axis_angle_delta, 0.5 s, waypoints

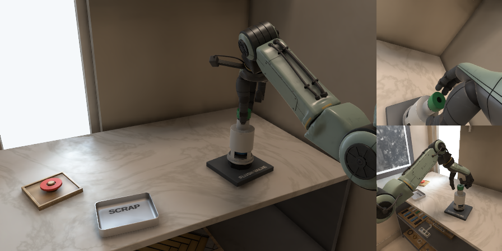R 631 -7 192, 6 -2 -100, 81 -58 6, 63, tips 20 15 148, 31 97 150, 8 97 150, -14 48 80. Base. Camera -132 484 550, 84 -35 -41, -38 -92 1

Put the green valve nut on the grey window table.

position: 0.2 0.0 0.5; rotation: 0.22 0.56 -0.80 6.3; gripper: 6.2; thumb: 0.0 0.0 0.0; index: 0.0 0.0 0.0; middle: 0.0 0.0 0.0; ring: 0.0 0.0 0.0
base: 0.0 0.0 0.0
